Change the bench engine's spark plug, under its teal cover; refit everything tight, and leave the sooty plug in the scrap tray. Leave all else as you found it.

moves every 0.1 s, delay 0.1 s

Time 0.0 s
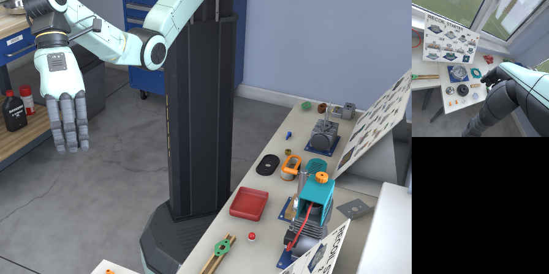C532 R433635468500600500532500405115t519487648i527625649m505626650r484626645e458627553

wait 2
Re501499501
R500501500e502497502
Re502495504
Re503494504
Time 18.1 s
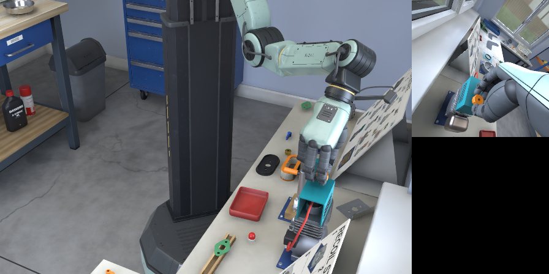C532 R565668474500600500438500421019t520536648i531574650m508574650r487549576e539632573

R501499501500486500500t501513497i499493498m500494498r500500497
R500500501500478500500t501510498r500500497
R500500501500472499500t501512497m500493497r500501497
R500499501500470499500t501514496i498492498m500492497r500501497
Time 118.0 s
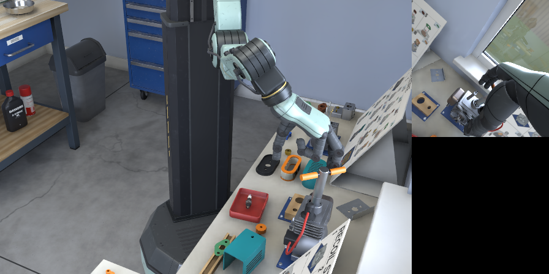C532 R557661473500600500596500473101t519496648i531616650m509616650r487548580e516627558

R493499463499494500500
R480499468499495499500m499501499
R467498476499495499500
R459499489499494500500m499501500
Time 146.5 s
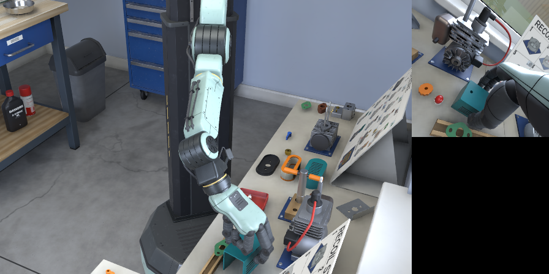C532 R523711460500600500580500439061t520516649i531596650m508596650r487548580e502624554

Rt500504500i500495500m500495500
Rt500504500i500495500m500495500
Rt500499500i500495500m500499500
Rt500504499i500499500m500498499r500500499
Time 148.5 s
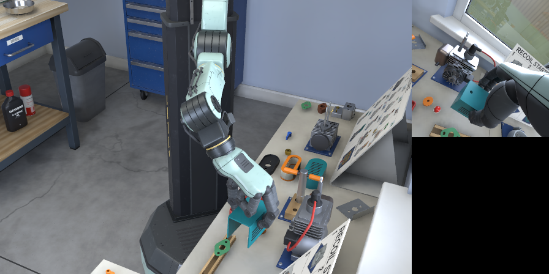C532 R526683464500600499584499445052t520520649i530591650m508591650r487551567e504631563

R512453517501492500500
R514455516501493500500
R520460512502494500500
R527465508502495499500
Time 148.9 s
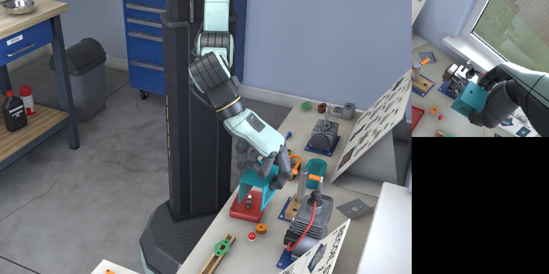C532 R533663471499600499589500454052t520520649i530591650m508591650r487551567e506631563

R536472502501497499500
R543478498
R546483494
R545489490
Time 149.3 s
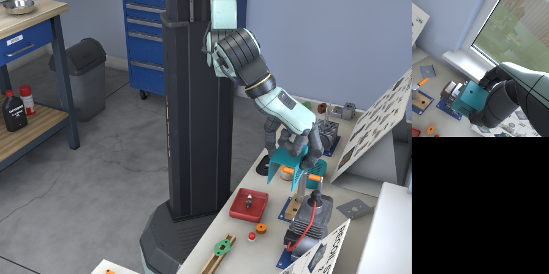C532 R551653471500600500590500456052t520520649i530591650m508591650r487551567e514628559

R535501490
R523512490
R511524494
R502530498
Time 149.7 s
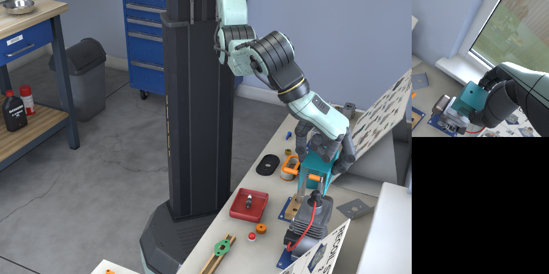C532 R562656467500600500590500457052t520520649i530591650m508591650r487551567e519625556

R499529501
R499523501
R499513500
R500504500
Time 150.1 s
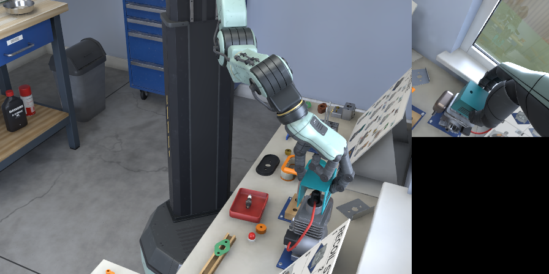C532 R562668467500600500590500457052t520520649i530591650m508591650r487551567e519627559

R500500500
hold
R500500500
R500504500
R500508500499499499500
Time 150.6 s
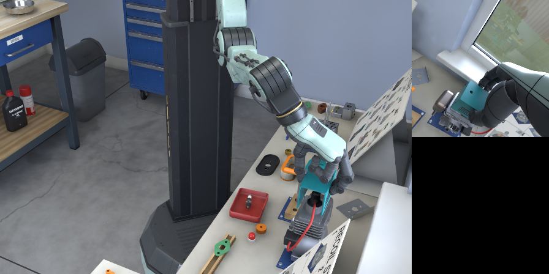C532 R562668467500600500590500456052t520520649i530591650m508591650r487551567e519627559

R500507500
R500504501
R500503501
R500503500
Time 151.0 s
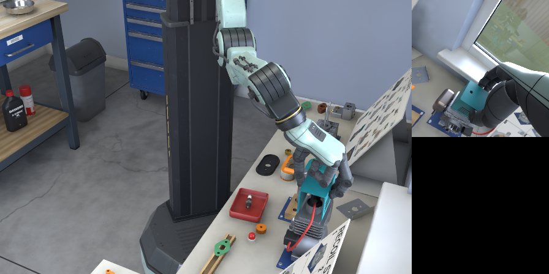C532 R562671467501600499590499457052t520520649i530591650m508591650r487551567e518628560

R500503500
R500504500
R500507500
R500509500
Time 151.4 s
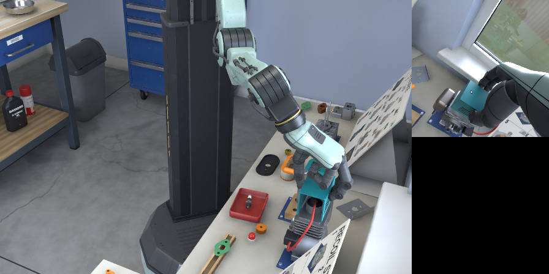C532 R562672467501600499590499457052t520520649i530591650m508591650r487551567e518628560

R500506501
R500502501
R500500500
hold
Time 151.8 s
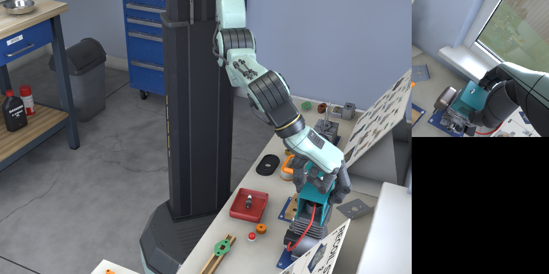C532 R562675467501600499590499457052t520520649i530591650m508591650r487551567e518629560

Rt500515498i500493499m499493498
Rt500505500i500498500m500497500
Rt500499500i500501500m500501500
hold
Ri500501500m500501500
Rt500499500i500501500m500501500
Rt500497500i500503500m500503500
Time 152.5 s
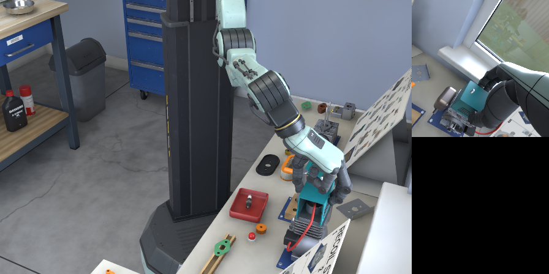C532 R562675467501600499590499457057t520517649i531593650m508593650r487551567e518628560

Rt500494500i500506500m500507500r500499504
Rt500495500m500506500r500497507
Rt500498500r500497508
R500498500r500499507
R500489500r500500505
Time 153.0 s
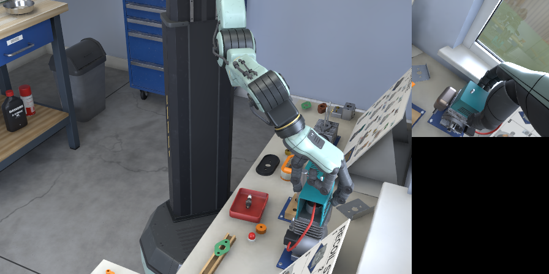C532 R562675467501600499590499457067t520513649i531599650m508600650r487548575e518628560

R499480501t500503500i500498500m500498500r500500504
R494475506t500506500i500495500m500494500
R486476512t500509500i500492500m500491500
R475486520t500504500i500495500m500494500
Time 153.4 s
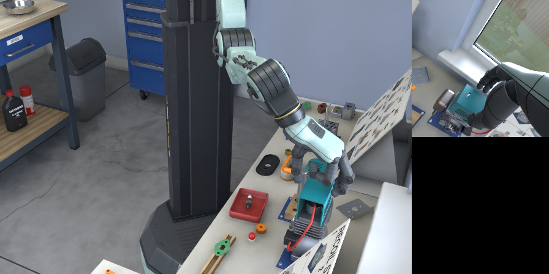C532 R560666469501600499590498457060t520517649i531596650m508596650r487548580e517630561

R467498527501500501500t500504500i500495500m500494500
R466507529t500503500i500496500
R468513526i500496500
R474524519t499500500i500499500
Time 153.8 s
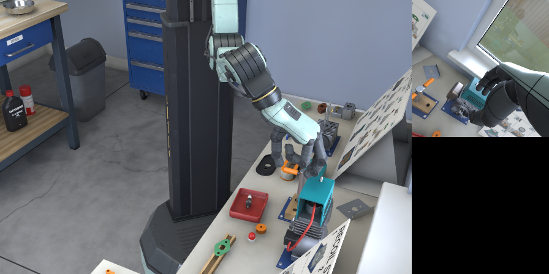C532 R546666480501600499590499457048t520522649i531589650m508589650r487548580e511637572

R481534513t500505499i500496499m500496499r500500499
R485542509501500501500t500501500i500499500m500499500r500501500
R488546506t500502500r500500501
R491547505i500502500r500500501
